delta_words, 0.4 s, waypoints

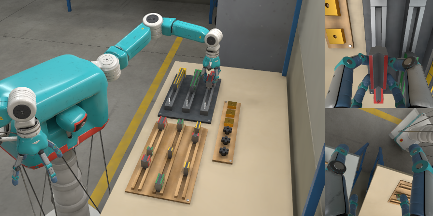R -353 726 770, 0 100 0, 64 1 77, 126, tips 0 -73 123, 72 0 123, 0 72 123, -72 0 123. L 226 890 1550, -1 100 0, -86 -1 -51, 36, tips 0 23 122, 26 0 122, 0 -26 122, -24 0 122. Base. Camera 1871, 0 56 83, 100 0 0

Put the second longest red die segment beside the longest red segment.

R near 1 L right 7 down 32 away 27 tipaway 0 close 15t500474485i462500475m502537476r536500476 B500500500
